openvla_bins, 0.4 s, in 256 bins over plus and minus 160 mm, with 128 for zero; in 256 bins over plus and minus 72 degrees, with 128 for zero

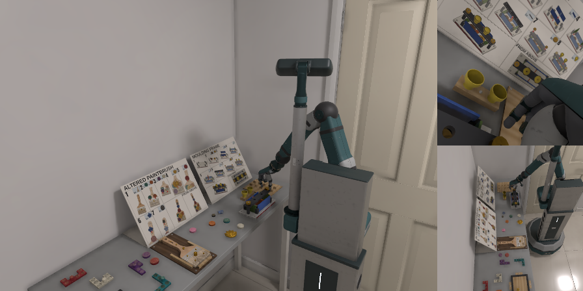R 260 231 1700, 4 94 33, -59 -24 77, 19, tips -1 21 123, 16 68 125, 6 43 75. Base. Camera 870, -3 -94 -33

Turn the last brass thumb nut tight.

133 136 105 128 125 127 33 132 130 127 128 128 128 128 128 128 128 128 128
